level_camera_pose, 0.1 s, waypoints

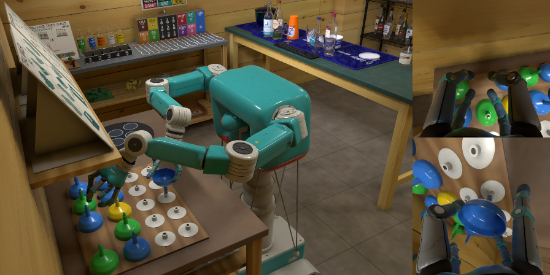R -183 762 1081, -28 89 -36, 79 0 -62, 76, tips 0 -47 123, 81 0 120, 0 42 123, -81 0 120. L -359 686 876, -67 71 -21, -69 -49 53, 36, tips 0 24 123, 25 0 123, 0 -25 123, -25 0 123. Base. Camera 871, -2 49 87, 100 5 0
R454690520472589464579500438076t500500500i500500500m500500500r500500500 L410671469433571479431451553036t500500500i500500500m500500500r500500500 B500500500

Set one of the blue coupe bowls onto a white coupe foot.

R454692520473589464579499438060t500509499i505500497m500485497r495500497 L410671469433571479431450552035 B499500500
